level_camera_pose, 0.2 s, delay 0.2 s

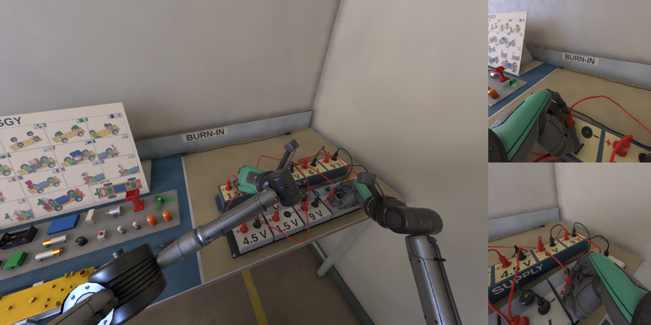R 269 432 346, -49 78 39, 57 -5 82, 1, tips 18 35 107, 19 57 109, 7 45 62, -10 43 56, -22 42 50. L 41 419 411, 22 80 55, 90 5 -43, 14, tips 17 -26 107, 17 -68 107, 6 -43 74, -10 -40 66, -21 -39 59. Base. Head 0 31. Camera 472, 0 65 76, 100 0 0
R567608337451578539557495582001t500500500i500500500m500500500r500500500l500500500 L510605353522580555590505457014t500500500i500500500m500500500r500500500l500500500 B500500500 E500500

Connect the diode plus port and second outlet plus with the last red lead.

R567608337451578539557495582000t504526480i506474478m500501499l501500500 L510599353526578557590502457007t501495500i501506500m500500499l500500499
